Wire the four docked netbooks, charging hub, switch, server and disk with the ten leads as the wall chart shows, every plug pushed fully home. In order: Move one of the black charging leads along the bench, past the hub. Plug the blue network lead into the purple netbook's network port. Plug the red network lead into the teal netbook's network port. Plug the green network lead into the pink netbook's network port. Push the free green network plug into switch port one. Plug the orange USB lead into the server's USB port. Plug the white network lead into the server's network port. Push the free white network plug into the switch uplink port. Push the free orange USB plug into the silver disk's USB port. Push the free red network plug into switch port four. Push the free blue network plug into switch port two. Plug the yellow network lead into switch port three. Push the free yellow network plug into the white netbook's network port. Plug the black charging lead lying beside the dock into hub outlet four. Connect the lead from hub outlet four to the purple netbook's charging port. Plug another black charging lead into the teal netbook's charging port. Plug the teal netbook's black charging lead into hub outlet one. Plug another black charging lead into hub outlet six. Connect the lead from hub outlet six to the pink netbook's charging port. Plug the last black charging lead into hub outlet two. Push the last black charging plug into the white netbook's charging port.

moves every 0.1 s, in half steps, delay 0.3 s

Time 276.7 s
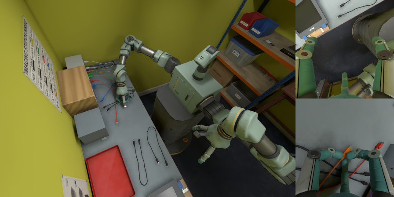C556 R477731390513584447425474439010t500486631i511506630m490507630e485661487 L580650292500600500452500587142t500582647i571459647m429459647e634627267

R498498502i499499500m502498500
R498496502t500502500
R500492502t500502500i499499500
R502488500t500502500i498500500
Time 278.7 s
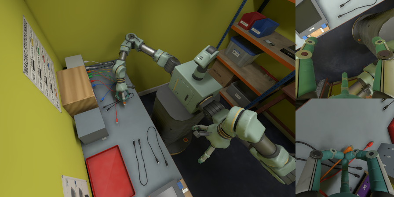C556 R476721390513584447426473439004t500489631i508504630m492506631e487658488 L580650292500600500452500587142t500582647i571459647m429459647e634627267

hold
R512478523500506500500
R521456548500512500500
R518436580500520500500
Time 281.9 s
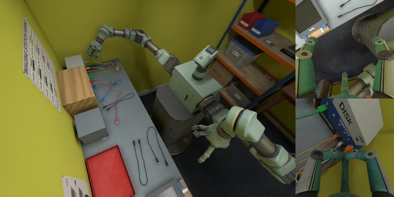C556 R403692478443579476429469563002t500490632i506503630m492506632e503660508 L580650292500600500452500587142t500582647i571459647m429459647e634628267

Rt500503498i498499499m504496497
hold
hold
hold
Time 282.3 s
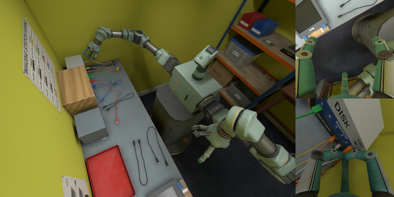C556 R399694476443579476430468564002t500491632i506503630m492506633e500659506 L580650292500600500452500587142t500582647i571459647m429459647e634627267

hold
hold
R504496498
hold
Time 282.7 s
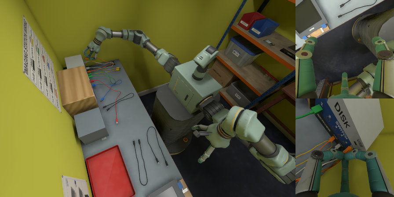C556 R399694476443579476430468564002t500491632i506503630m492506633e500659506 L580650292500600500452500587142t500582647i571459647m429459647e634627267

hold
hold
hold
hold
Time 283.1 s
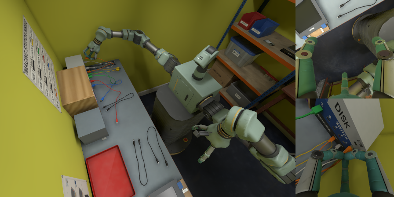C556 R399694476443579476430468563002t500491632i506503630m492506633e500659506 L580650292500600500452500587142t500582647i571459647m429459647e634627267

hold
hold
hold
hold
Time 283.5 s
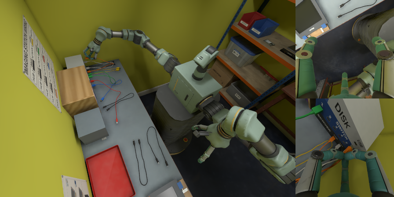C556 R399694476443579476430468564002t500491632i506503630m492506633e500659506 L580650292500600500452500587142t500582647i571459647m429459647e634627267

R500494498508504505500
R498494494516506507500
R497492492519506509500
R495494490517506509500
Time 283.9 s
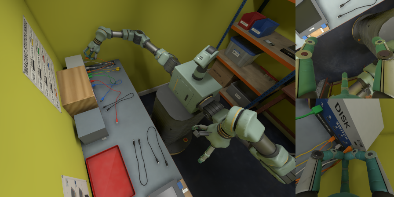C556 R399694476443579476430468564002t500491632i506503630m492506633e500659506 L580650292500600500452500587142t500582647i571459647m429459647e634627267

R496494494
hold
hold
hold
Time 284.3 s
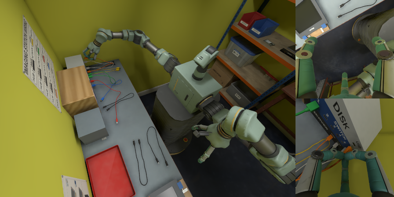C556 R398694475438578486434459562002t500491632i506503630m492506633e500659506 L580650292500600500452500587142t500582647i571459647m429459647e634627267

hold
hold
hold
hold
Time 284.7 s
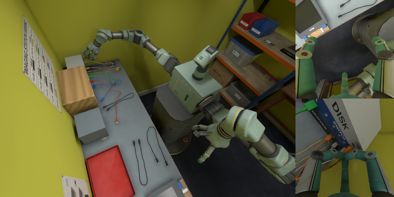C556 R397694475438577487434457562002t500491632i506503630m492506633e500659505 L580650292500600500452500587142t500582647i571459647m429459647e634627267

hold
R502496498
R500496496502500500500
R498498496
R498500498
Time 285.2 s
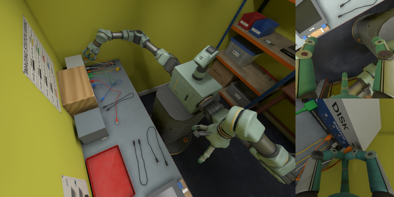C556 R397694475438577487434457562002t500491632i506503630m492506633e500659505 L580650292500600500452500587142t500582647i571459647m429459647e634627267

R498500500
R498500500
R498498500
R498498500
